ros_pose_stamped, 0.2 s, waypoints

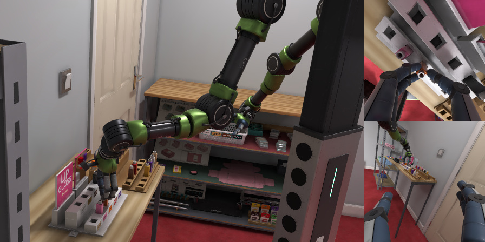R 469 -91 113, -3 100 1, 90 2 43, 126, tips 0 -75 146, 12 74 147, -12 74 147. L 196 691 59, -2 1 -100, 100 -6 -2, 11, tips 0 14 144, 12 -15 146, -12 -15 146. Base. Camera -835 1248 705, 74 -60 -31, -61 -79 10
right_pose: {position: {x: 0.4691, y: -0.0907, z: 0.1133}, orientation: {x: -0.366, y: -0.599, z: -0.595, w: 0.391}}
right_gripper: {position: 0.1261}
right_thumb: {thumb_x: 0.0000, thumb_y: -0.0749, thumb_z: 0.1456}
right_index: {index_x: 0.0115, index_y: 0.0737, index_z: 0.1467}
right_middle: {middle_x: -0.0115, middle_y: 0.0737, middle_z: 0.1467}
left_pose: {position: {x: 0.1958, y: 0.6914, z: 0.0594}, orientation: {x: -0.728, y: -0.686, z: 0.003, w: 0.009}}
left_gripper: {position: 0.0110}
left_thumb: {thumb_x: 0.0000, thumb_y: 0.0135, thumb_z: 0.1443}
left_index: {index_x: 0.0115, index_y: -0.0145, index_z: 0.1462}
left_middle: {middle_x: -0.0115, middle_y: -0.0146, middle_z: 0.1462}
base: {forward: 0.0000, left: 0.0000, turn_left: 0.000}

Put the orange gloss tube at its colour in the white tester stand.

right_pose: {position: {x: 0.4693, y: -0.0910, z: 0.1133}, orientation: {x: -0.365, y: -0.602, z: -0.593, w: 0.392}}
right_index: {index_x: 0.0115, index_y: 0.0736, index_z: 0.1468}
right_middle: {middle_x: -0.0115, middle_y: 0.0736, middle_z: 0.1468}
left_pose: {position: {x: 0.1957, y: 0.6913, z: 0.0584}, orientation: {x: -0.725, y: -0.689, z: 0.010, w: 0.009}}
left_gripper: {position: 0.0156}
left_thumb: {thumb_x: 0.0000, thumb_y: 0.0168, thumb_z: 0.1445}
left_index: {index_x: 0.0115, index_y: -0.0174, index_z: 0.1463}
left_middle: {middle_x: -0.0115, middle_y: -0.0174, middle_z: 0.1463}
base: {forward: -0.0004, left: 0.0001, turn_left: 0.000}
